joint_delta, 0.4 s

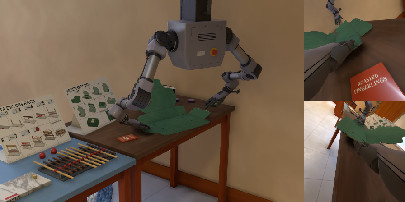R joints -12 47 84 94 -81 -103, 285 -428 814, 0 15 -99, 3 99 15, 28, tips 56 104 74, 30 143 97, 5 150 106, -20 145 97, -44 122 86. L joints -33 34 110 77 -65 -88, 198 284 787, 2 -15 -99, -14 98 -15, 29, tips 56 -104 74, 30 -143 97, 5 -153 102, -20 -145 97, -45 -123 84. Torso joints 551. Base. Camera -1866 1445 1707, 82 -50 -28, -53 -85 0

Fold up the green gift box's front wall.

R521440458448484463501t500500500i500500500m500503496r500499501l500500500 L527458445480482459499t500500500i500500500r500500500l500499499 B500500500
